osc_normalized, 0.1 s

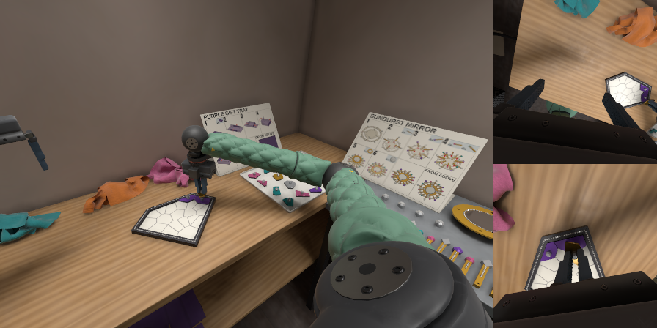R 687 -439 70, 0 0 -100, -90 -43 0, 11. L 788 -9 294, 0 0 -100, 0 -100 0, 110. Base. Camera 124 -71 551, 59 -64 -49, -74 -68 1

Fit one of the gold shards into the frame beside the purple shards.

[0.033, 0.065, -0.017, 0.001, -0.002, -0.119, 0.99, 0.000, 0.000, 0.000, 0.000, 0.000, 0.000, -1.00, 0.000, 0.000, 0.000]
